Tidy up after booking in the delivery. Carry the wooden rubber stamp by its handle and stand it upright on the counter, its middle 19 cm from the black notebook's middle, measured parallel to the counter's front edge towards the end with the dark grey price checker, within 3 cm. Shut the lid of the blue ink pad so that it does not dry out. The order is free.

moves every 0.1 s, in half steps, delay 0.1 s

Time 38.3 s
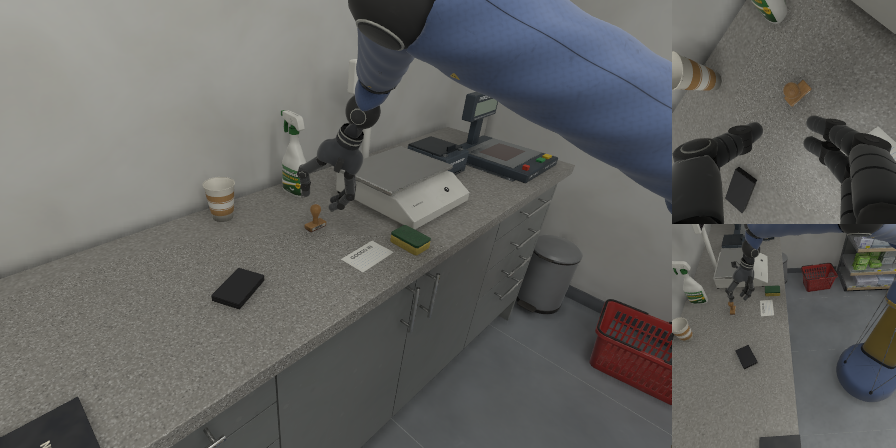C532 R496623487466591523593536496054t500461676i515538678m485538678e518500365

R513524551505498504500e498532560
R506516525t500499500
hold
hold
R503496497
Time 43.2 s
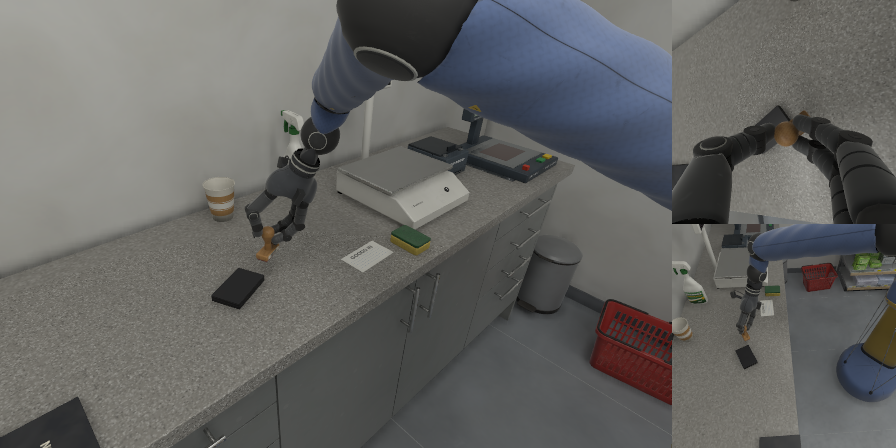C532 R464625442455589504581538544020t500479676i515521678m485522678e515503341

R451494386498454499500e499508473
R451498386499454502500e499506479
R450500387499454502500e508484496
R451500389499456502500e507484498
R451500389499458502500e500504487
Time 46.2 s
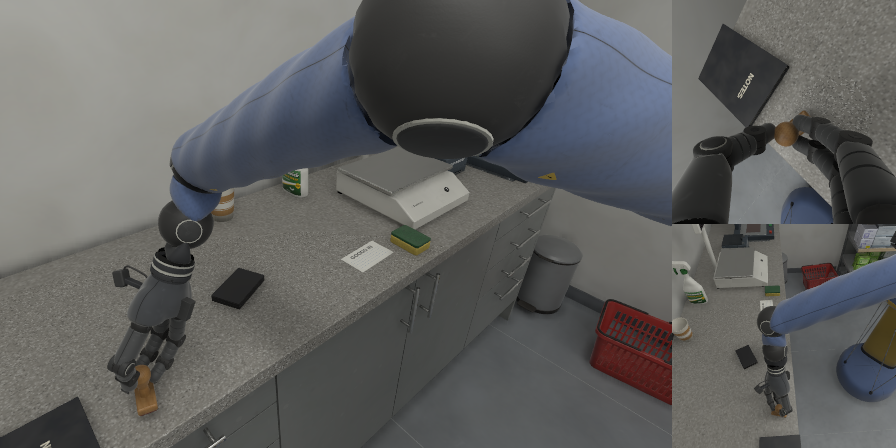C532 R425640359467589470523539589020t500479676i515521678m485522678e517509314

R503508497
hold
hold
Rt500508497i500494498m500492497
R503498497t500503499i500498499m500497499
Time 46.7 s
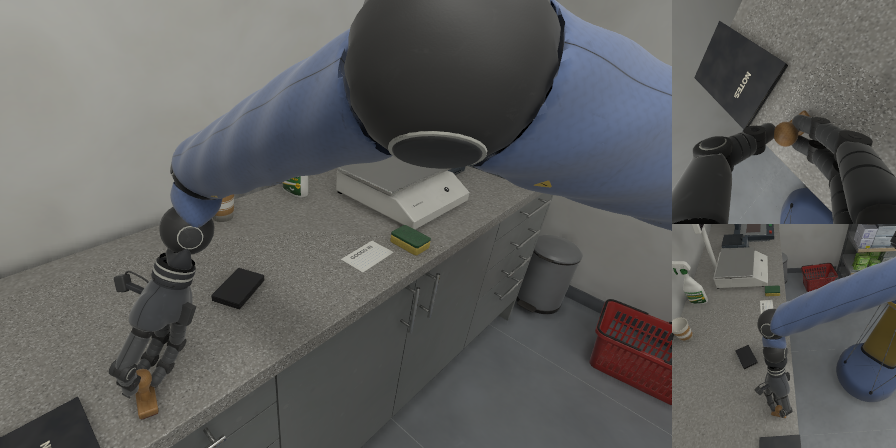C532 R425641359467589470523539589020t500479676i515520678m485521678e517510314

R503496497t500499500i500501500m500501500
R503494497t500498500i500502500m500503500
Rt500497500i500503500m500504500
R503490500t500496500i500504500m500504500
R511470506t500488500i500513500m500511500
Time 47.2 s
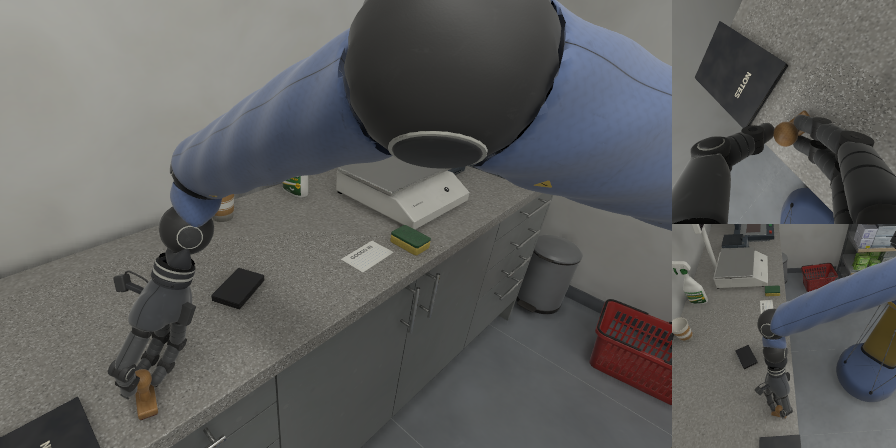C532 R425641359467589470523539589025t500476677i515522678m485524678e517510313

R520448514t500481500i500520500m500518500e507472513
R526426521t500482500i500518500m500517500e513458516
R531414525e516454515
R530412524e516456515
R528422523e520446526
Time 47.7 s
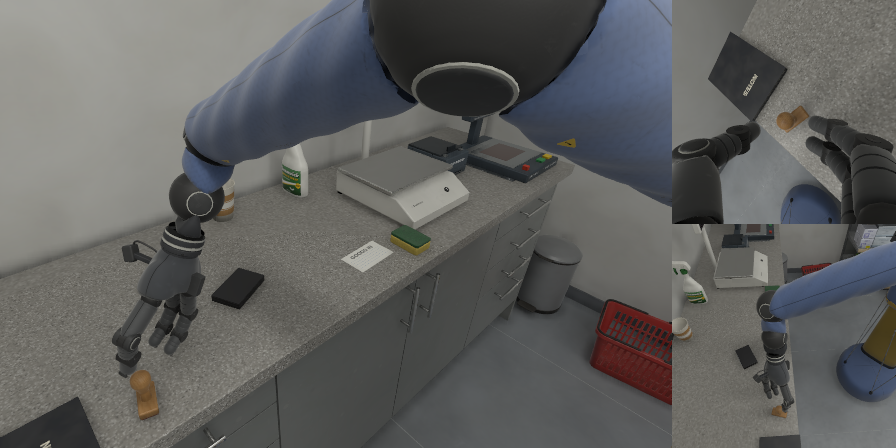C532 R430627363467589470523539589064t500456677i515542678m485542678e521500314

R522436518e520442539
R517448514e516456534
R511470506
R504488501
hold
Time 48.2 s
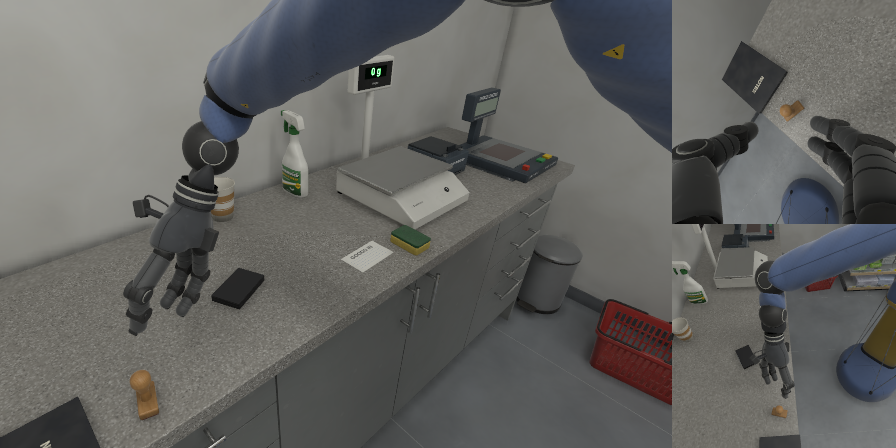C532 R435612368467589469523539589067t500455677i515544678m485544678e527487318

hold
hold
hold
hold
hold
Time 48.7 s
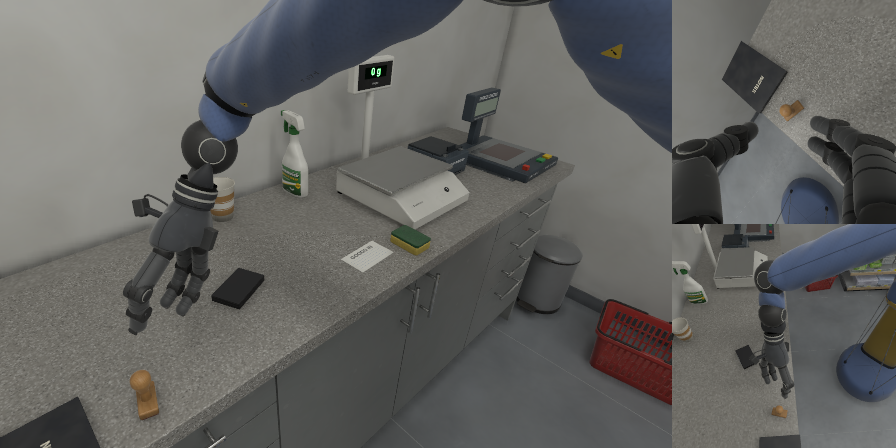C532 R435612368467589469523539589067t500455677i515544678m485544678e527487318

hold
hold
hold
hold
hold
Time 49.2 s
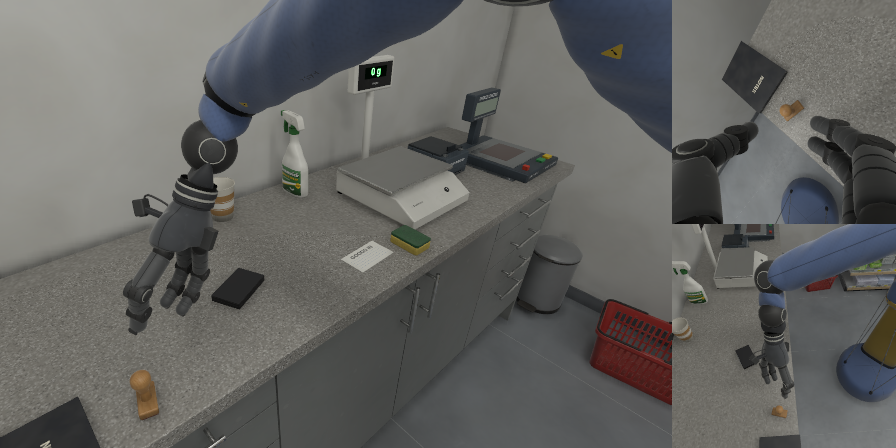C532 R435612368467589469523539589067t500455677i515544678m485544678e527487318

hold
hold
hold
hold
hold
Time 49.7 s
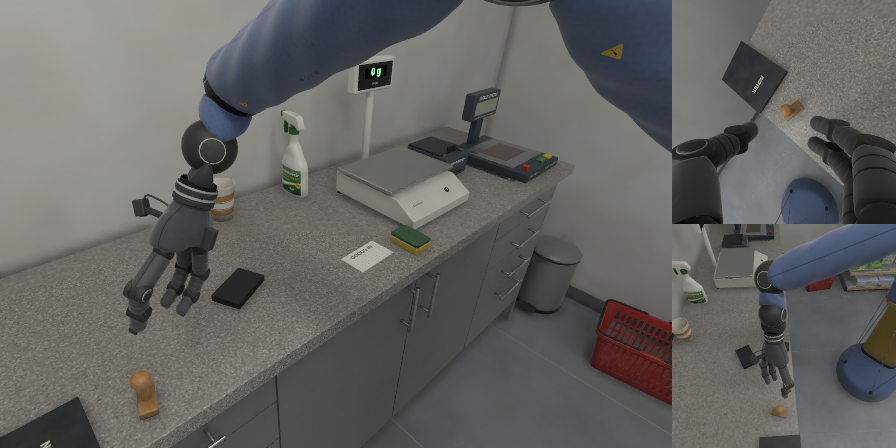C532 R435612368467589469523539589067t500455677i515544678m485544678e527487318

done
